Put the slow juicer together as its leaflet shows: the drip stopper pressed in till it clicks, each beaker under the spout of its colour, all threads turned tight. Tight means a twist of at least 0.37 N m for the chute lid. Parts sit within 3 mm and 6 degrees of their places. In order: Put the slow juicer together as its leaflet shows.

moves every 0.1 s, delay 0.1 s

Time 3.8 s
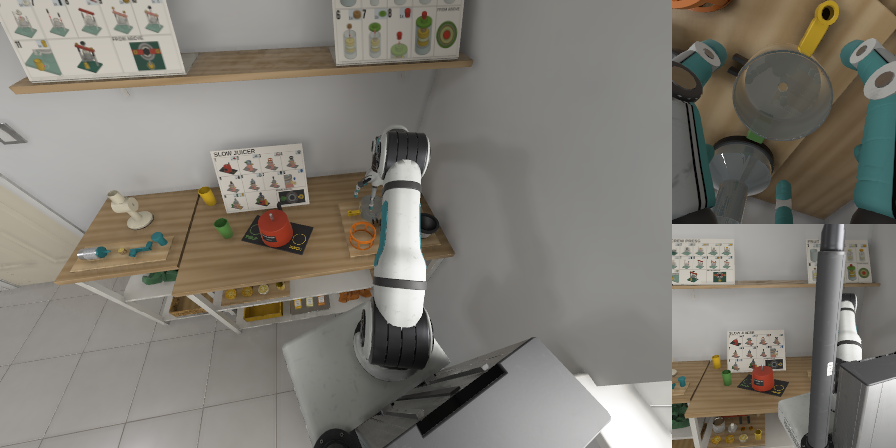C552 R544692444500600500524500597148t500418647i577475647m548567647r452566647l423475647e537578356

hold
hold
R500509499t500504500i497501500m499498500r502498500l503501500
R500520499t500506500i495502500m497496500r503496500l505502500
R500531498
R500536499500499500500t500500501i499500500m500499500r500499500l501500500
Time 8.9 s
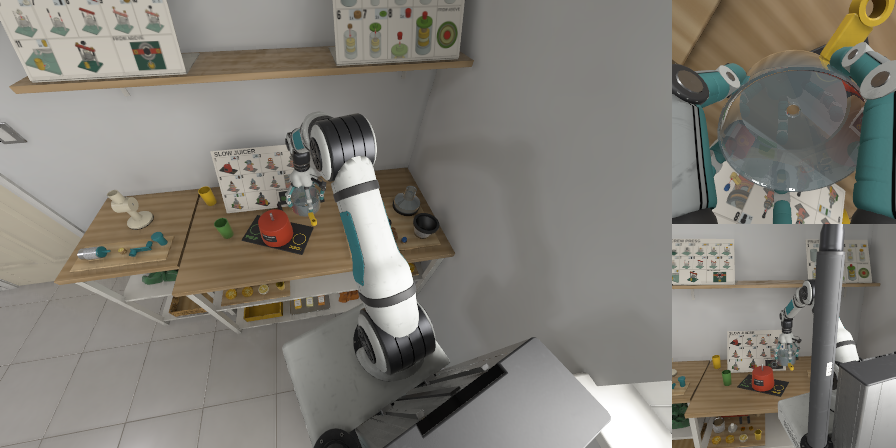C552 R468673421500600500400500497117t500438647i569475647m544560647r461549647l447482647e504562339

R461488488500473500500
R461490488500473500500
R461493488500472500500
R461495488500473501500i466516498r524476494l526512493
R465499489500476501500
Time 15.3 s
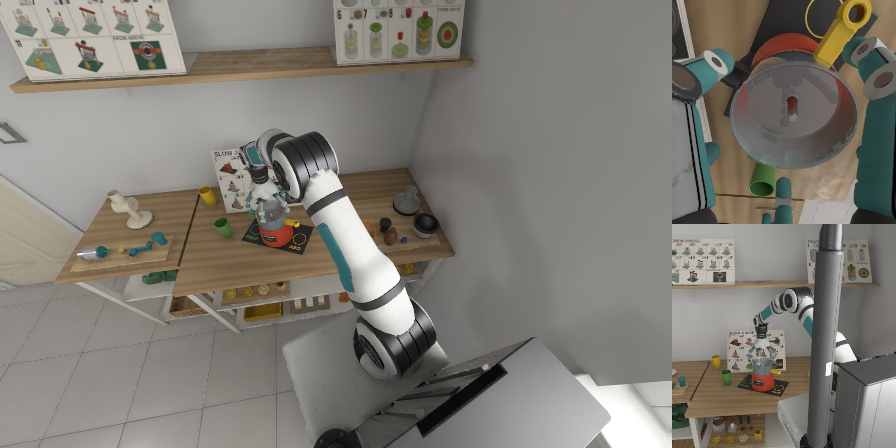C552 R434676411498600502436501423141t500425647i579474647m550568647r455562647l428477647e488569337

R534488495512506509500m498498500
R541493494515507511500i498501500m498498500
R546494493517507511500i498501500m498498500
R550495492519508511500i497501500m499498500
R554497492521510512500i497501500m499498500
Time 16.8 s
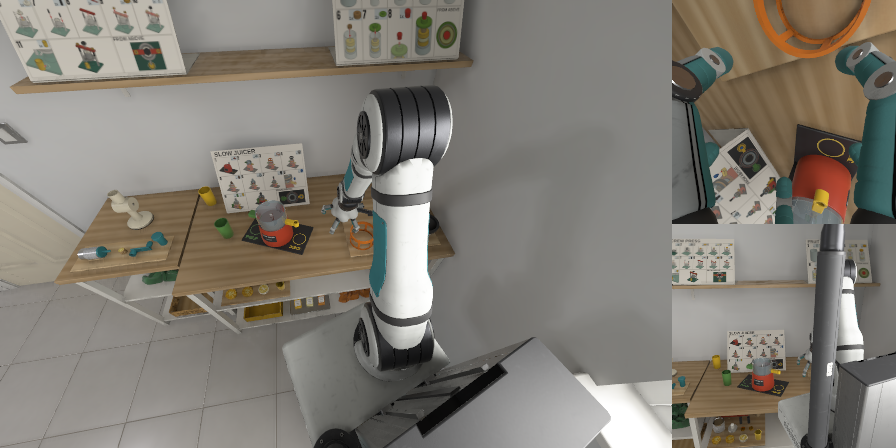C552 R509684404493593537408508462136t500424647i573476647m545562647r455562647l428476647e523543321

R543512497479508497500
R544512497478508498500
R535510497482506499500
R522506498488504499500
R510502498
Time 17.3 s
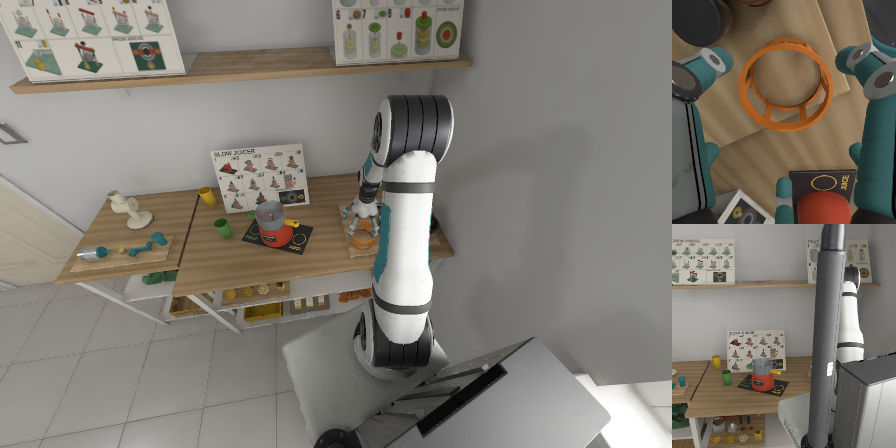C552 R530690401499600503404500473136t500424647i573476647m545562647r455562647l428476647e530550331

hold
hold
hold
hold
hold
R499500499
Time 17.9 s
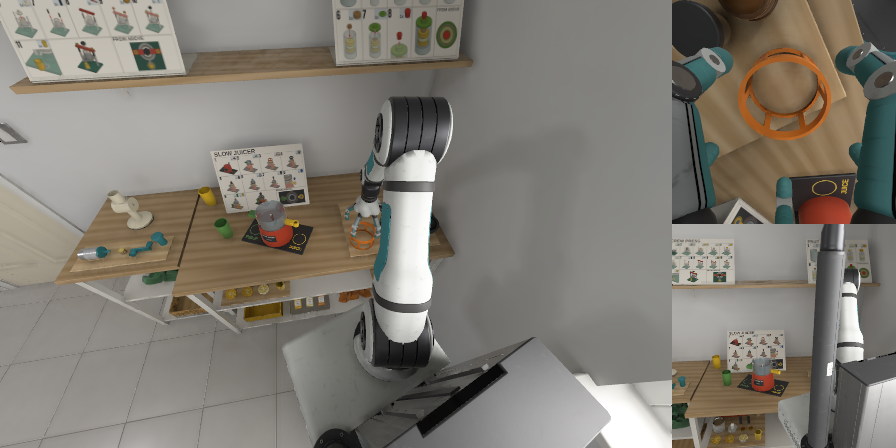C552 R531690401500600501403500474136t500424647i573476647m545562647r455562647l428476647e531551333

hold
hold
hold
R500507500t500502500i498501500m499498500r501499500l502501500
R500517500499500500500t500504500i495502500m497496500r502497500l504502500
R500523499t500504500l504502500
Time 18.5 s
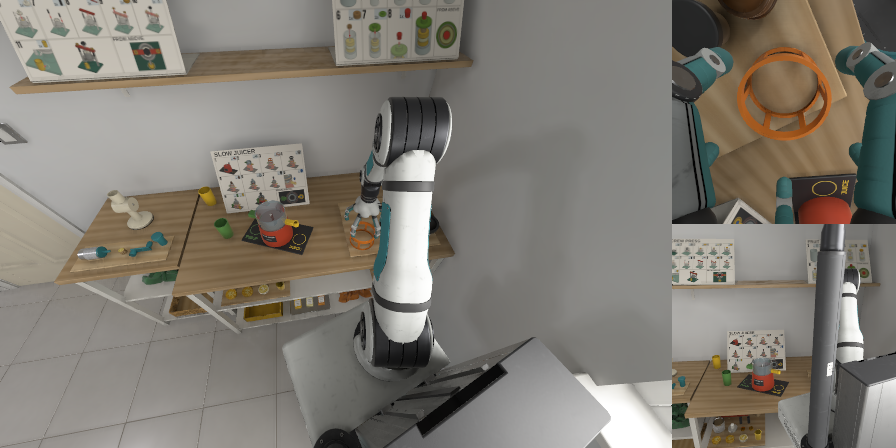C552 R531692401500600501403500474135t500425647i572476647m544562647r456561647l428477647e531552335

R500525499t500503500m498497500r502497500l503501500
R501523499t500503501i494502501m496495501r503495501l506502501
R501518499t500498500i499500500m500499500r500500499l501500500
R500509499t500498500i499500500m499499500r500499500l501500500
R500502499t500506500i491503500m494492500r506492500l510503500
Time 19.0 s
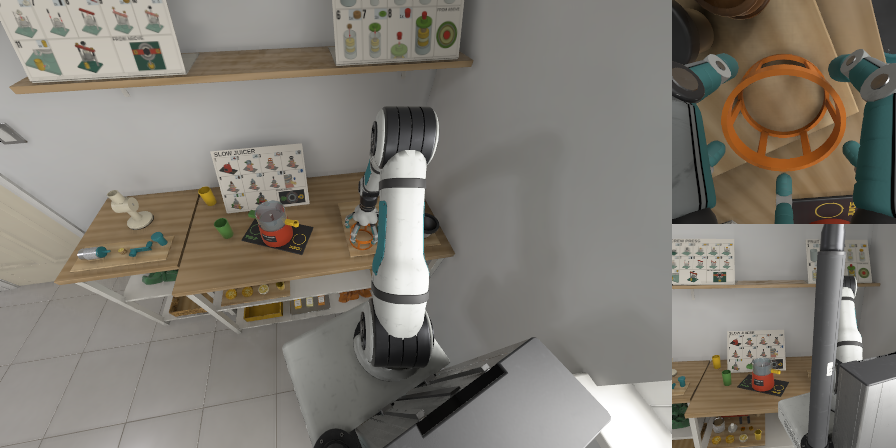C552 R531705401500600499403500474124t500429647i566479647m540556647r459557647l434479647e531559342

Rt500502500i501500500m501501500r500500499l499499500
Ri501500500m501500500r500501500l499499500
Rt500502499i500500499m500500499r500500499l500500499
Rt500507499i494502499m496495499r503495500l506502499
Rt500510500i491503500m494492500r505492500l509503500
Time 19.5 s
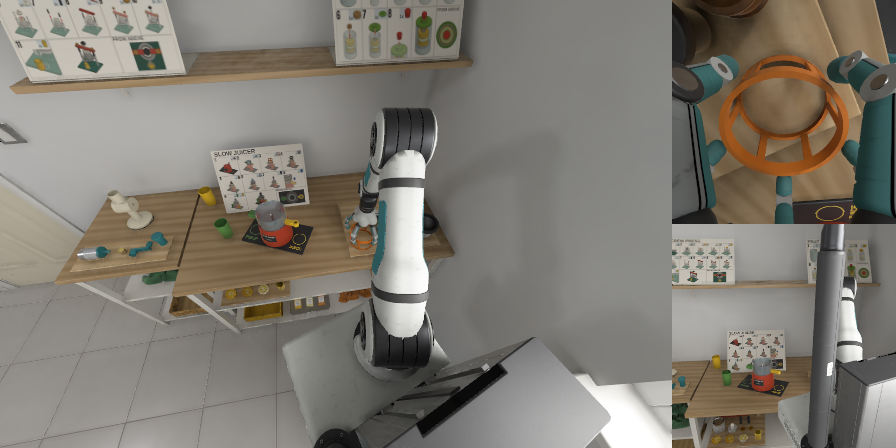C552 R531705401500600500403500474120t500431647i564479647m540554647r460555647l436479647e531559343

Rt500510500i495502500m497496500r503496500l505502500
Rt500498500i499500500m500499500r501500500l501500500
Rt500502500i490503500m494491500r506492500l510503500
Rt500510499i480506498m488482498r512483498l520506498
Rt500517498i473509496m484478496r516478496l526509496
Rt500516499r515480497
hold
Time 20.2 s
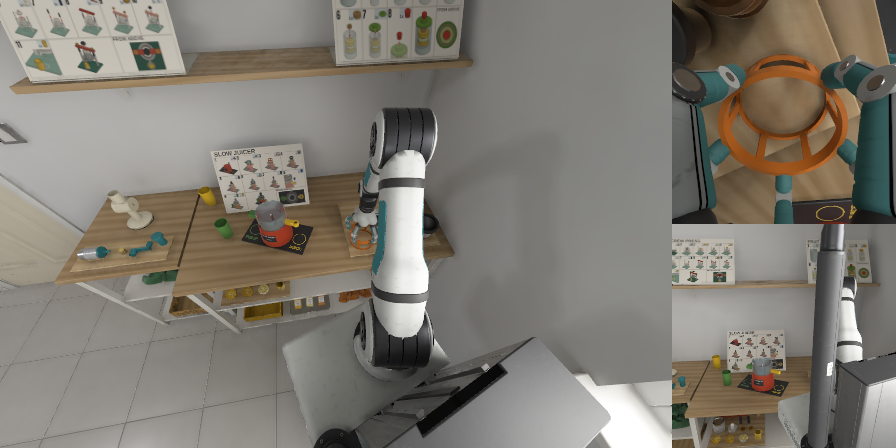C552 R531705401500600500403500474106t500438646i558480646m536549646r464549646l442481646e531559342

hold
R500490499
R497480499
R487473500500502500500
R474470502500503500500
R460471504500504500500
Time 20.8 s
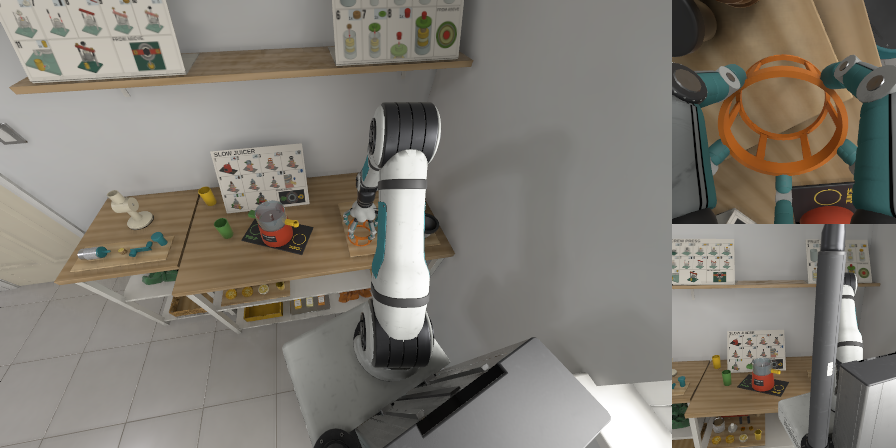C552 R527697401500600500403500476106t500438646i558480646m536549646r464549646l442481646e529555338

R451474505500506500500
R449473505500506500500
R451470505500506501500
R453467504500506501500
R454465503500506501500
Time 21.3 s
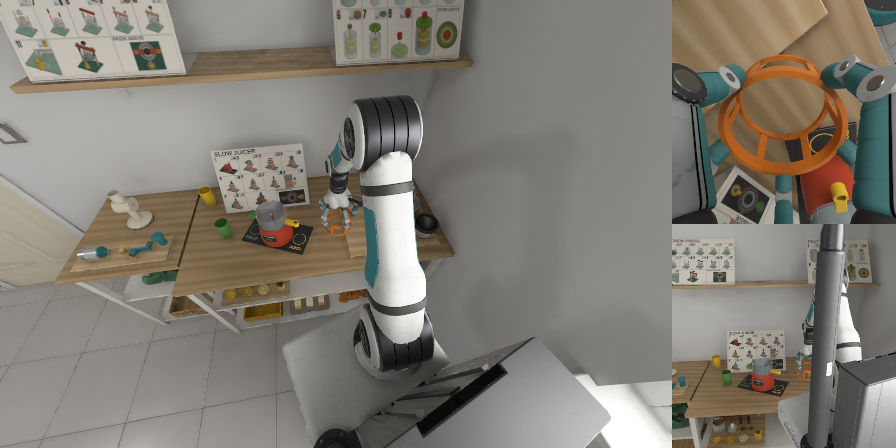C552 R500681404500600500401500486106t500438646i558480646m535549646r464549646l442481646e519550331

R454464504500505501500
R453465504500505501500
R451470504500506501500i475510496m486479496l525508496
R449475504500506500500
R447482504500506500500
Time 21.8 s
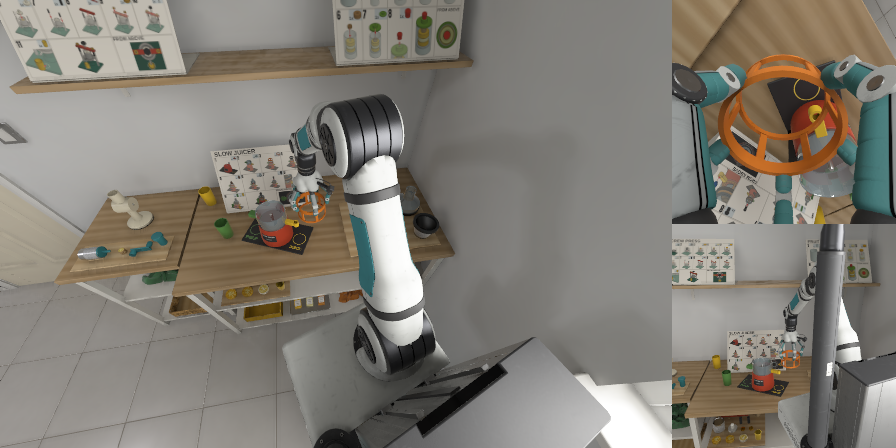C552 R474663407500600501400500498106t500438646i558480646m536549646r464549646l442480646e511548326

R445487503500507501500
R444491503500507501500
R444495503500506501500
R450501503500506501500
R459505502500505501500
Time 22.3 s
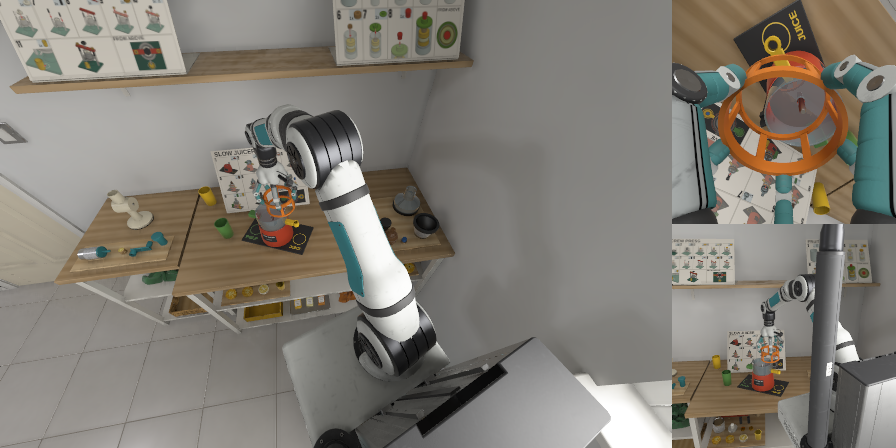C552 R443658408500600500401500510106t500438646i558480646m536549646r464549646l442480646e498556329

R475511501500503501500
R489514501
R498509500
hold
R502499499
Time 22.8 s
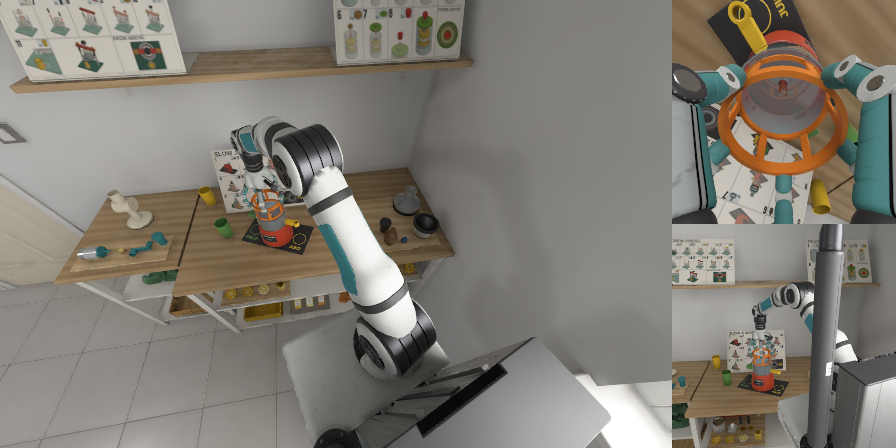C552 R433664409500600500401500514106t500438646i558480646m536549646r464549646l442480646e490564333

hold
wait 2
R502498500
R503498500
hold
hold
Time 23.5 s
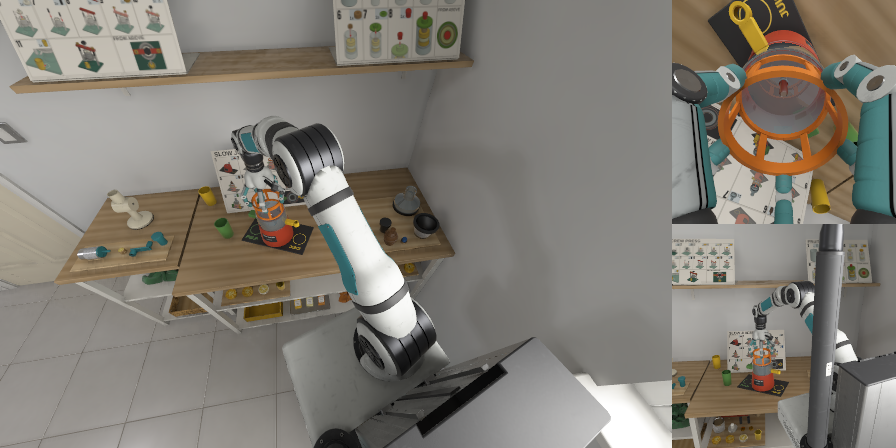C552 R433664409500600500401500514106t500438646i558480646m536549646r464549646l442480646e491563333

hold
R501499499500501500500
R502500499m487478496r514480497
R502502499499500500500
R501503500
R501504500
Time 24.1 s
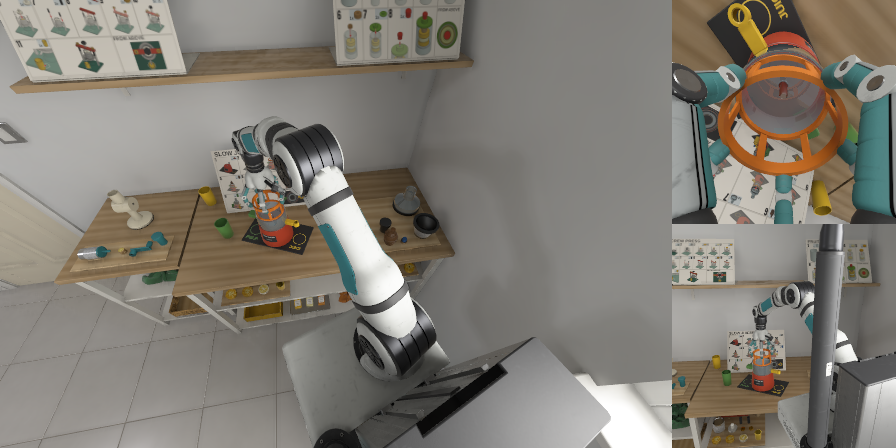C552 R433665409500600499401500515106t500438646i558480646m536549646r464549646l442480646e490564333

R501504499
R502504499
R502504500
R502504500
R501504499
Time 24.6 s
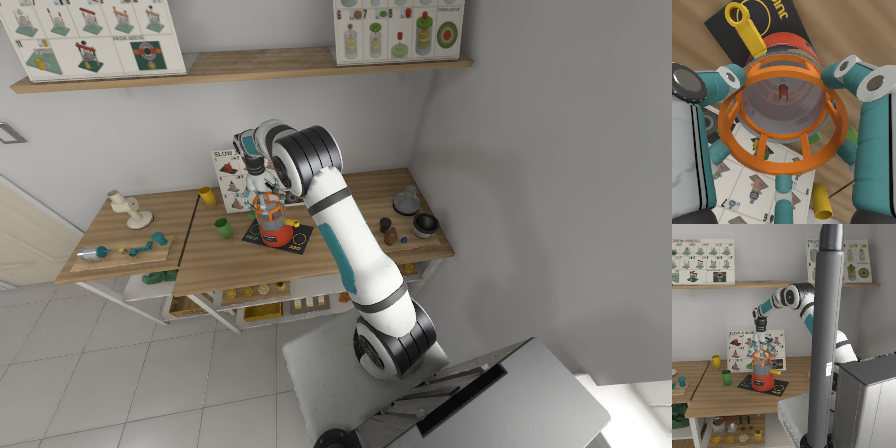C552 R433667409500600499401500515106t500438646i558480646m536549646r464549646l442480646e490565334

R501504499
R501504500
R502504500
R502504499
R501504499
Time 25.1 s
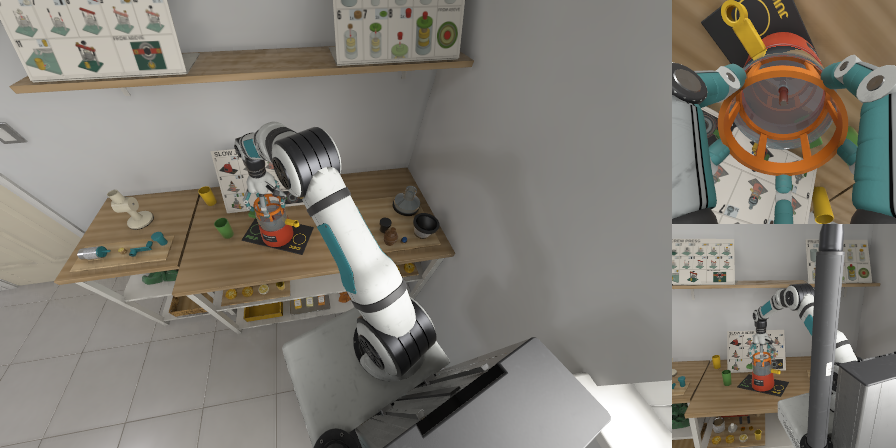C552 R433670409500600499401500515106t500438646i558480646m536549646r464549646l442480646e489566334

R501504500
R501504500
R502504499
R502504499
R501504500
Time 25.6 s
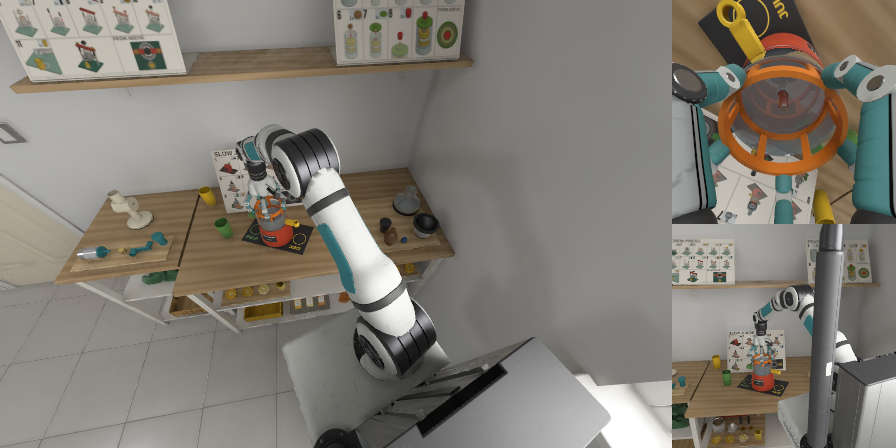C552 R433673409500600499401500515106t500438646i558480646m536549646r464549646l442480646e489567335

R501504500
R501504499
R502504499i475511496l526507496
R501504500
R501504500
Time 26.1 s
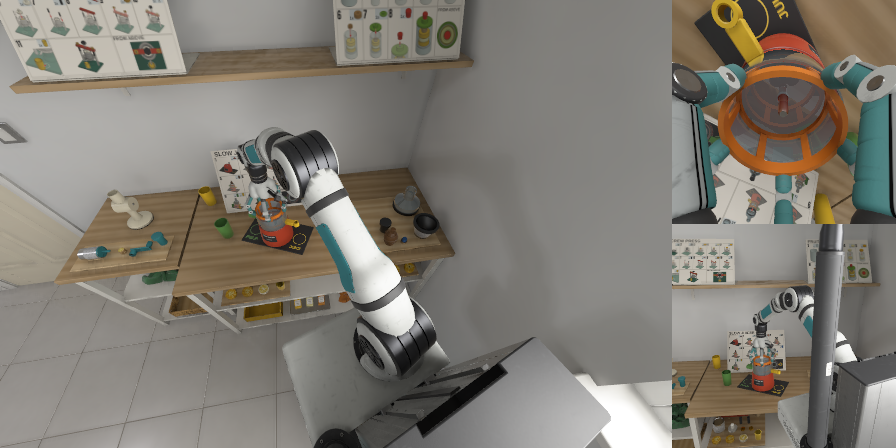C552 R433676409500600499401500515106t500438646i559481646m536549646r464549646l442480646e488568336

R501504499
R502504499
R502504500
R501503500
R501499500
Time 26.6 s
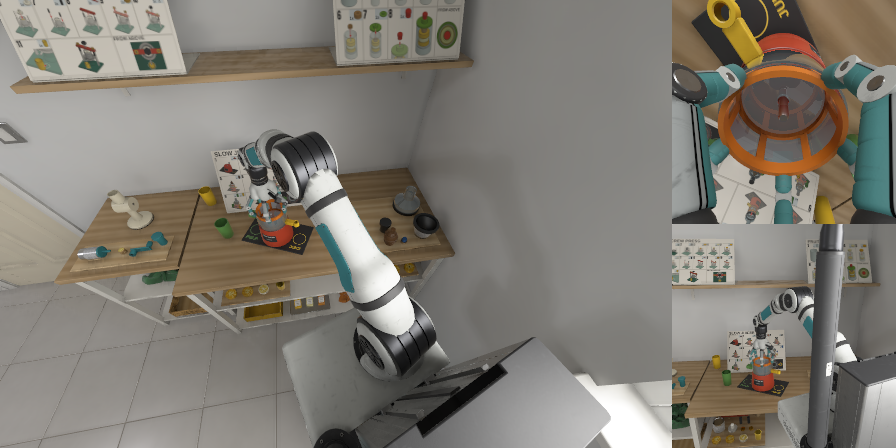C552 R433678409500600499401500515106t500438646i559481646m536549646r464549646l442480646e488569337

hold
hold
R502499499
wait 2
Rt500515499i476509497m488479497r513481497l524508497
R501500499t500507500i488505500m494490500r506491500l512504500
Rt500499500i500500501m500500501r500500501l500500501
Ri501500500m500501500r500501500l499500500
hold
Rt500499500i500500499m500500499r500500499
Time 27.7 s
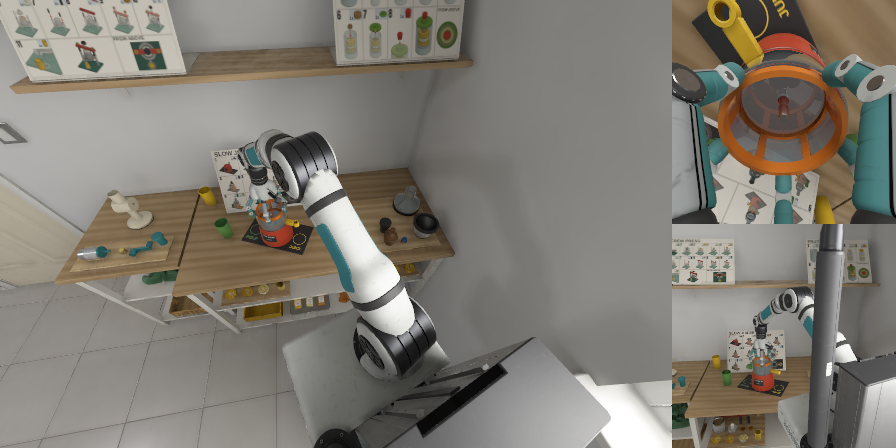C552 R433678409500600499401500515109t500436647i560480647m537550647r463550647l440480647e488569336

Ri501500500m501501500r499501500l499500500
Rt500495500i505499500m504505500r497505500l495498500
R502497499t500493500i508498500m506507500r495508500l491497500
R502489500t500495500i506498500m504506500r496506500l493498500
R505481500501500500500t500501500i499500500m499500500r501500500l500501500
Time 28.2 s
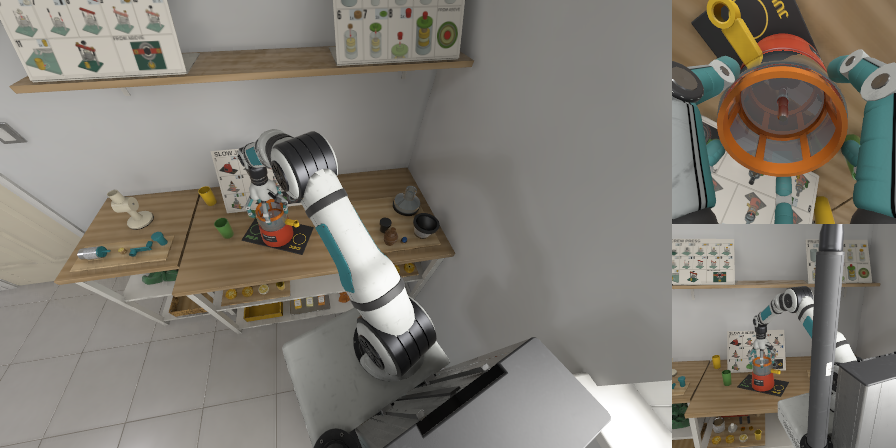C552 R433678409500600499401500515123t500430647i566478647m541556647r459556647l434477647e488569336

R519480500504500503500t500499500i501500500m500501500r500501500l500501500
R536485499508500505500t500496500i504499500m503503500r498503500l497500500
R551491499511501506500t500494500m504504500r496504500l495499500
R558497499512501506500
R560499499513500506500r499502500
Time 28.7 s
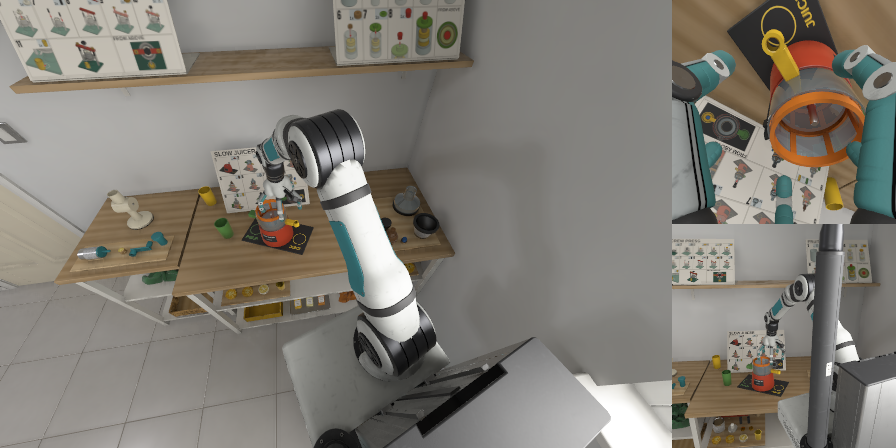C552 R450671409492599513402491515132t500426647i570477647m544560647r457559647l430477647e498556329

R560500498514500505500i501500500
R561500498515500503500
R561500499515501501500
R561500499515502500500
R559501499515501499500
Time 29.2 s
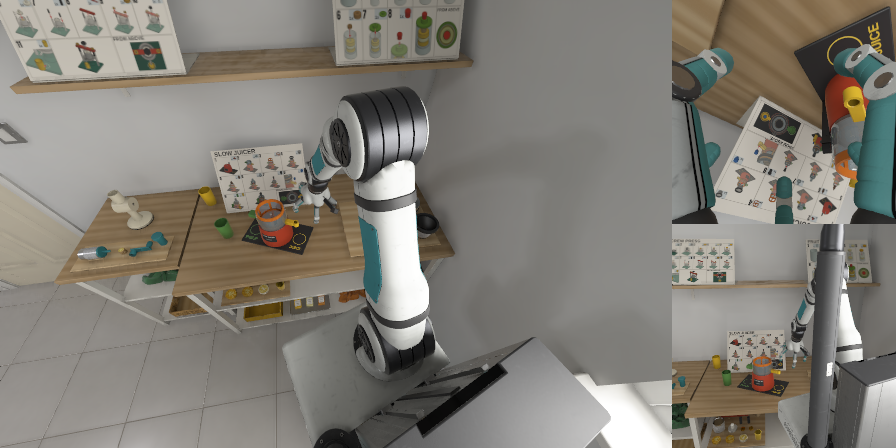C552 R482671410485591539403480511134t500425647i571477647m544560647r456561647l429477647e515543318

R552502499513501498500
R544502499511502497500
R542502500510502497500
R550502500511502495500
R558504500511503493500
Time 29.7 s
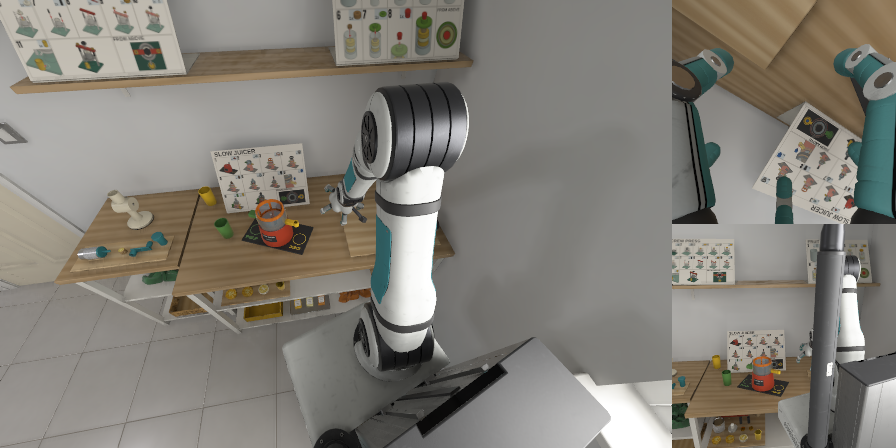C552 R508672411490580559402481509134t500425647i571477647m544560647r456561647l429477647e524540314

R561509499507503492500
R560513500502504492500
R559513501495504492500
R559512501488503492500
R560510502484503494500
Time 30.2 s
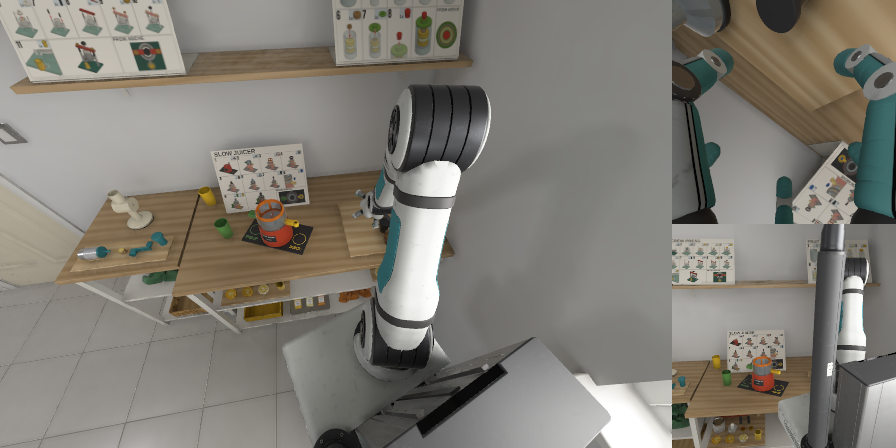C552 R540678411504579561401495513134t500425647i571477647m544560647r456561647l429477647e533542318

R561510502482503496500
R562509501481502498500
R563509501480501500500
R562509501480501502500
R560509502480501503500
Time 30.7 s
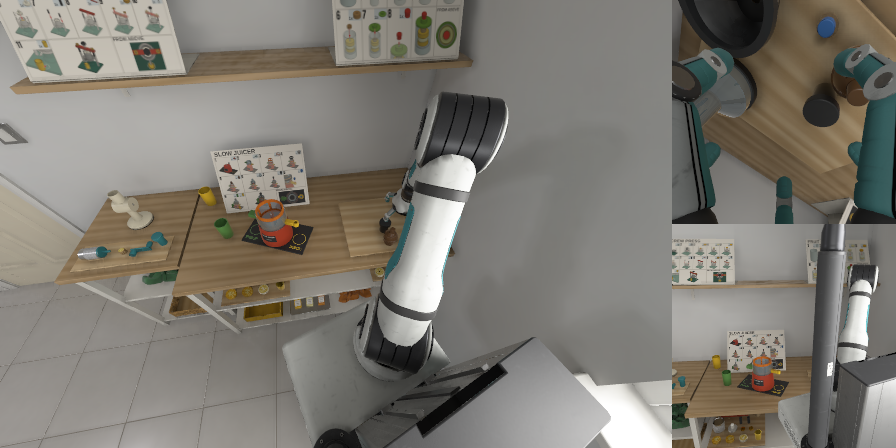C552 R573684412509595531401504515134t500425647i571477647m544560647r456561647l429477647e545547326

R556508502482500504500
R551507501484500505500
R539505500488500504500
R525503500492500503500
R512500500
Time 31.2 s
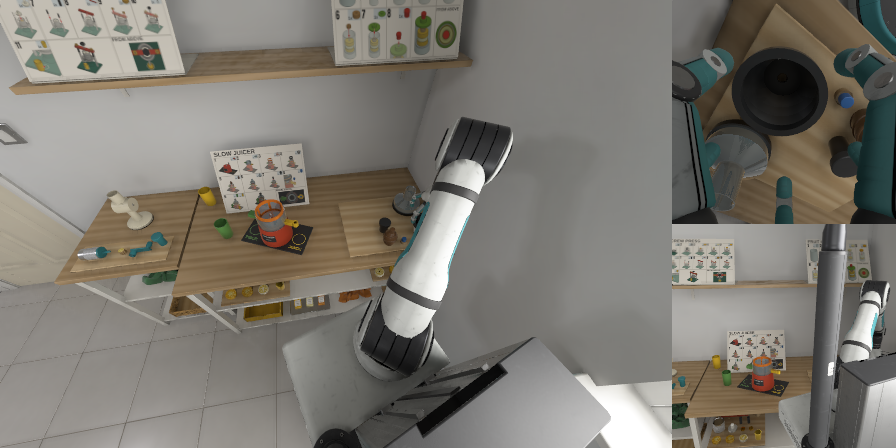C552 R599688412501600502401500515134t500425647i571477647m544560647r456561647l429477647e560563338

R503499499499500500500
hold
hold
hold
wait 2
R498498498
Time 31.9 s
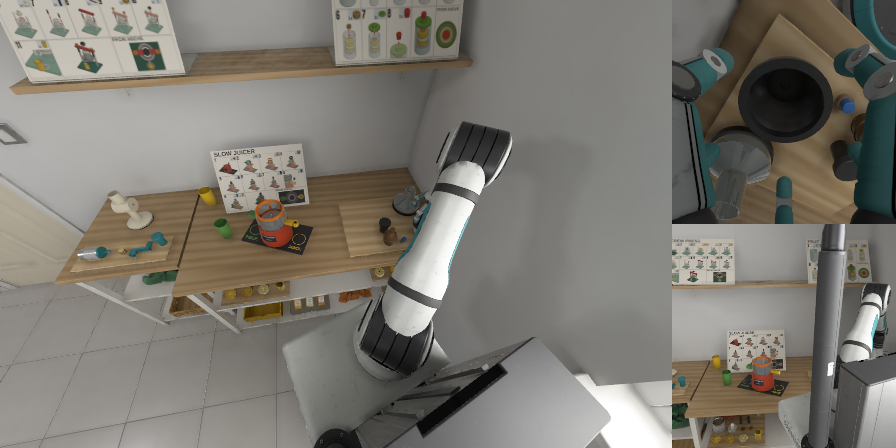C552 R601689412500600500401500515134t500425647i571477647m544560647r456561647l429477647e562565340

hold
hold
R499499499
hold
R499502499t500504500i497501500m498498500r501498500l503501500
R500509499t500502500i499500500m499499500r500499500l501500500
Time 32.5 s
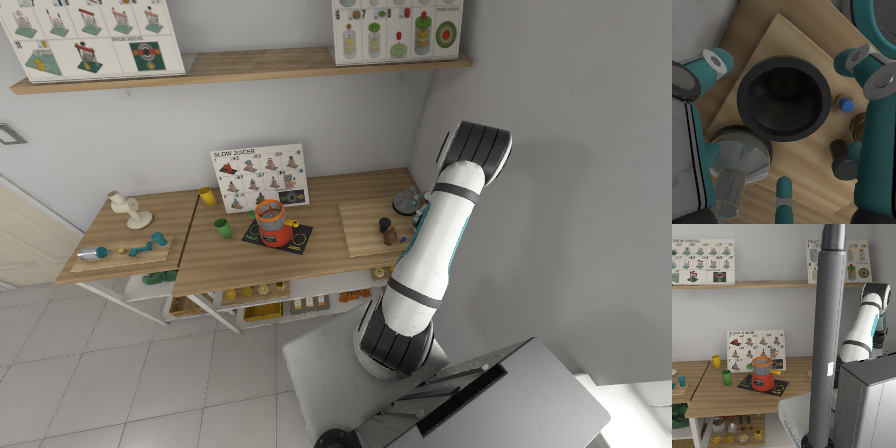C552 R601689412500600500401500515134t500425647i571477647m544560647r456561647l429477647e562565340

R500516499t500507501i491503501m494493501r505492501l509502501
R500522499t500501500i498501500m499499500r501498500l502500500
R500523498t500501500i497501500m498498500r502498500l503501500
R500520499t500507500i489504500m493490500r507491500l511504500
R499515498t500500499i501500500m500500499r500500499l500500499
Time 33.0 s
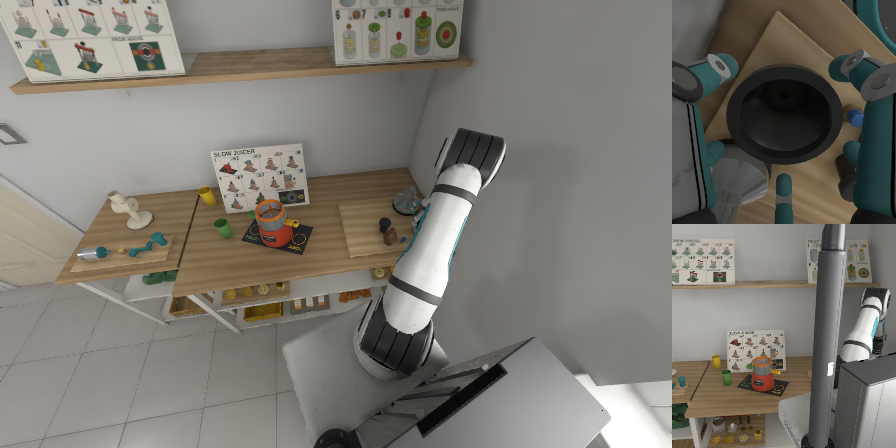C552 R601699412500600500401500515123t500429647i565479647m541556647r459556647l434478647e564570343

Rt500499500m502503500l497499500
R499500499501500500500
Rt500499500r498502500l497499500
Rt500504500i498500500m498497500r503497501l503501500
Rt500507500i494502500m496494500r505493501l507502500
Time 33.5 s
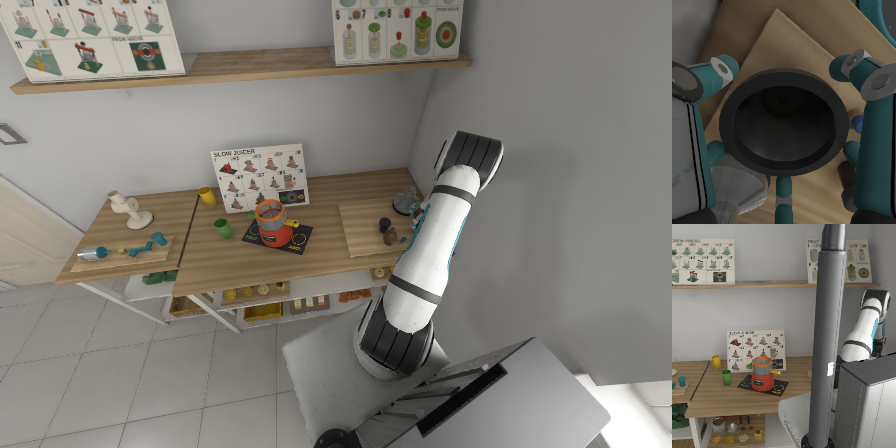C552 R601702412500600500401500515123t500430647i566479647m541557647r459556646l434478647e565572344

Rt500510500i491503500m494491500r507491500l510503500
Rt500510500i490503500m494491500r506492500l510503500
Ri496501500m497497500r502497500l504501500
Rt500497500m498497500r502497500l503501500
Rt500504500i487504499m492489499r508488499l513504499
Rt500511499i478507497m486481497r514480496l522507497
Rt500515499i475508496m485480496r515479496l524509496
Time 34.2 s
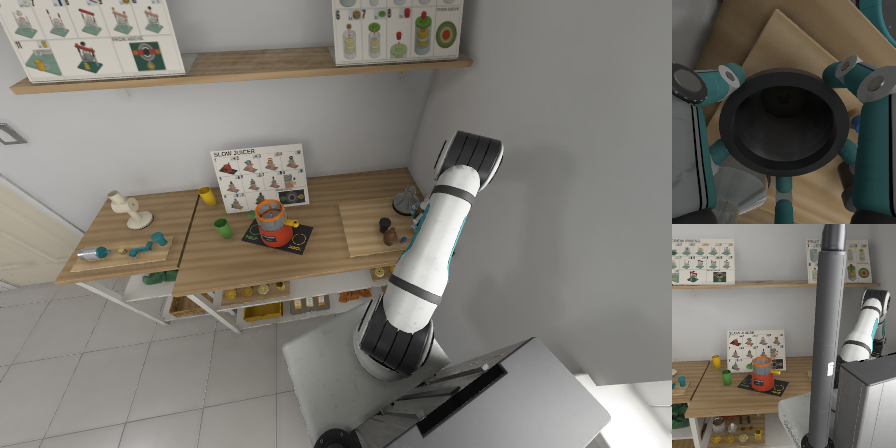C552 R601702412500600500401500515106t500437647i559480647m536549647r465548647l443481647e565572344

Rr515481496
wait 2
R499489499
R497479499
R488470498
R478465499
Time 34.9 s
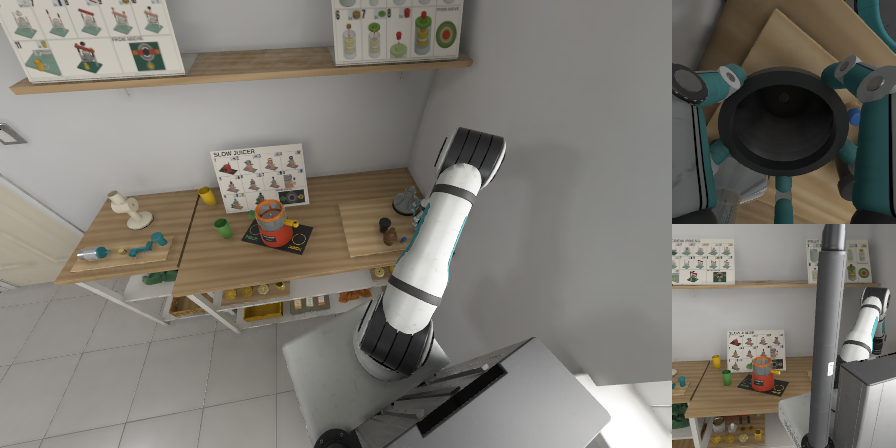C552 R599697412500600500401500515104t500438647i559481647m535548647r465547647l443481647e564570343

R464464499
R454467499
R449469499
R448469498
R447470498
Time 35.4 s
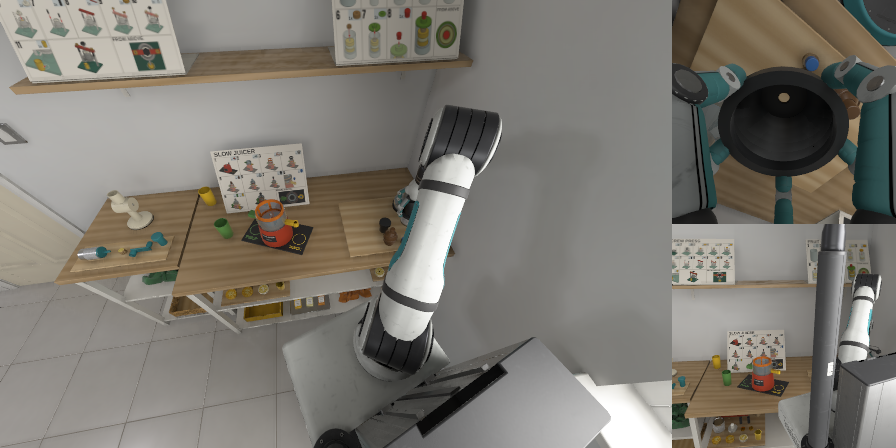C552 R577679412500600501401500515104t500438647i559481647m535548647r465547647l443481647e551556335

R447471498
R446473498
R446475499i475507497m487481497l524508496
R445478499
R444480498
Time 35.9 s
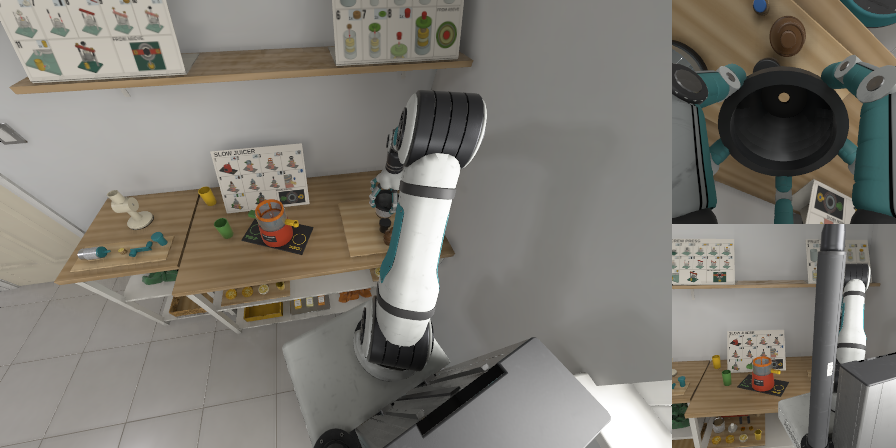C552 R548665411501600501401501515104t500438647i559480647m535548647r465547647l443481647e538547327

R443484498
R442488498
R442492499
R442494499
R441495498
